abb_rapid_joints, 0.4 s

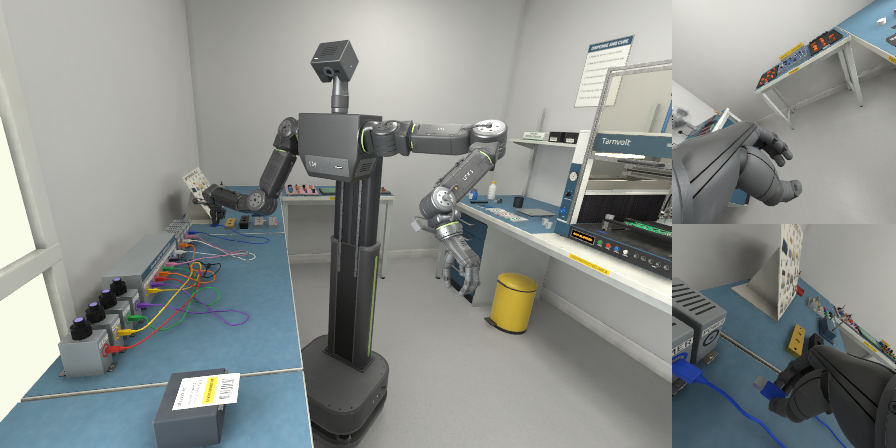R joints 26 3 86 90 -53 -69 58, 172 -633 888, 6 -6 -100, -77 -64 0, 10, tips 13 27 105, 19 49 106, 5 50 106, -9 36 47, -18 35 43. L joints 58 99 -88 113 39 -63 112, 357 554 1036, 9 -2 -100, -29 -96 -1, 26, tips 13 -20 104, 20 -59 106, 5 -59 105, -8 -34 56, -18 -33 50. Torso joints 882. Base. Camera 1070 699 1394, -79 -54 -31, -58 82 4
T_ROB_R: MoveAbsJ [25.8,2.8,85.7,90.2,-53.4,-69.1,58.4], vmax, fine, tool0;
T_ROB_R: g_MoveTo 9.6;
T_ROB_R: Set_thumb [12.6,27.4,105.0];
T_ROB_R: Set_index [19.0,49.4,106.0];
T_ROB_R: Set_middle [4.8,49.8,105.7];
T_ROB_R: Set_ring [-8.5,35.8,46.6];
T_ROB_R: Set_little [-18.2,35.1,42.6];
T_ROB_L: MoveAbsJ [58.3,99.1,-88.5,113.4,39.4,-63.0,111.9], vmax, fine, tool0;
T_ROB_L: g_MoveTo 25.7;
T_ROB_L: Set_thumb [12.7,-20.3,104.5];
T_ROB_L: Set_index [19.7,-58.6,105.8];
T_ROB_L: Set_middle [5.1,-58.5,105.4];
T_ROB_L: Set_ring [-8.1,-33.6,55.6];
T_ROB_L: Set_little [-17.9,-32.9,50.3];
Set_torso [881.6];
Set_base [0.0,0.0,0.0];

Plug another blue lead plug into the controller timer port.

T_ROB_R: MoveAbsJ [25.8,2.8,85.7,90.2,-53.3,-69.0,58.5], vmax, fine, tool0;
T_ROB_R: g_MoveTo 0.0;
T_ROB_R: Set_thumb [14.6,50.4,96.0];
T_ROB_R: Set_index [17.1,35.7,100.7];
T_ROB_R: Set_middle [4.6,40.5,101.5];
T_ROB_R: Set_ring [-8.6,36.0,46.3];
T_ROB_R: Set_little [-17.8,35.1,42.6];
T_ROB_L: MoveAbsJ [58.3,99.1,-88.5,113.4,39.4,-62.9,111.9], vmax, fine, tool0;
Set_base [55.0,66.5,2.4];
